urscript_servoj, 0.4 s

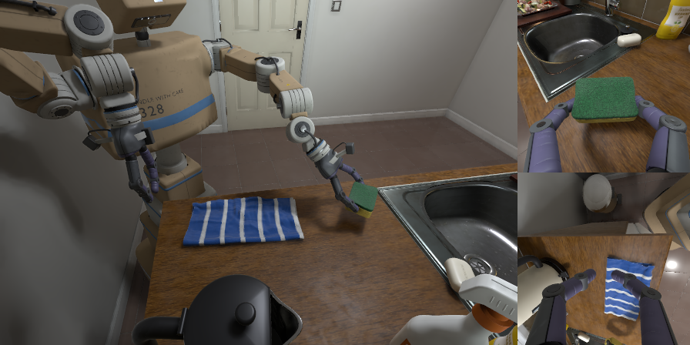R joints 144 27 -120 114 -70 23 34, 412 -241 166, 29 -7 -96, -71 66 -26, 22, tips 0 -20 146, 0 19 147. L joints 93 -1 -98 37 -52 -34 -136, 710 171 70, 76 20 -61, 25 -97 0, 79, tips 0 51 146, 0 -45 147. Torso joints 466. Camera 850 -376 540, -53 57 -63, 73 69 1
servoj([2.5132, 0.4699, -2.0879, 1.9973, -1.2259, 0.4016, 0.5908]) # right
rq_move(210) # right
set_thumb([0.000, -0.020, 0.146]) # right
set_index([0.000, 0.019, 0.147]) # right
servoj([1.6262, -0.0246, -1.7035, 0.6476, -0.9036, -0.5894, -2.3663]) # left
rq_move(95) # left
set_thumb([0.000, 0.051, 0.146]) # left
set_index([0.000, -0.045, 0.147]) # left
set_torso([0.466])

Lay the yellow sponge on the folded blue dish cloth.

set_index([0.000, 0.019, 0.146]) # right
servoj([1.6622, 0.1407, -1.6995, 1.1543, -0.9574, -0.6597, -2.2638]) # left
rq_move(124) # left
set_thumb([0.000, 0.050, 0.146]) # left
set_index([0.000, -0.042, 0.147]) # left
